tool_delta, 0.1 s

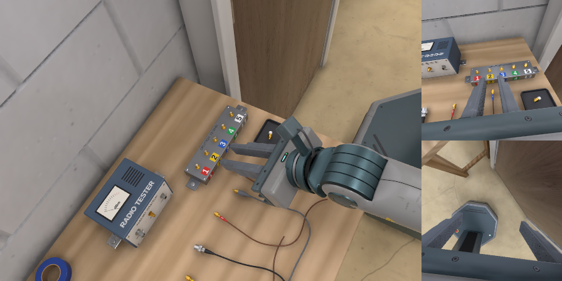R 237 472 674, 0 100 0, -24 0 97, 128. L -43 620 306, -66 60 45, 54 -4 84, 26. Camera 1562, -12 87 48, 99 14 0

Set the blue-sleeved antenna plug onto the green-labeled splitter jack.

R500500500500500500500 L482496518498509506500
